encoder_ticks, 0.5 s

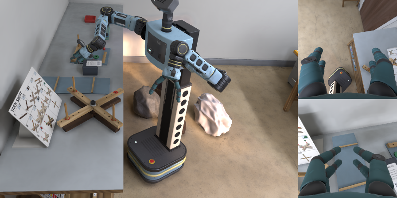R joints 103 63 -113 123 -139 90 16, 521 -344 237, 56 -51 -65, -67 -74 0, 28, tips 19 -22 131, 19 22 131, -19 22 131, -19 -22 131. L joints 135 91 -94 114 -97 110 -23, 402 470 436, 42 24 -88, 73 -67 16, 112, tips 19 66 131, 19 -66 131, -19 -66 131, -19 66 131. Torso joints 755. Base. Camera 1076 1237 1196, -48 -63 -61, -83 56 7
3225,2770,763,3447,461,3070,2234,28,19,-22,131,19,22,131,-19,22,131,-19,-22,131,3587,3081,977,3346,941,3295,1784,112,19,66,131,19,-66,131,-19,-66,131,-19,66,131,755,0,0,2048

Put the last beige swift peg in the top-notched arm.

3208,2875,767,3283,454,3028,2184,28,19,-22,131,19,22,131,-19,22,131,-19,-21,131,3586,3082,976,3347,940,3294,1784,112,19,66,131,19,-66,131,-19,-66,131,-19,66,131,755,0,0,2048
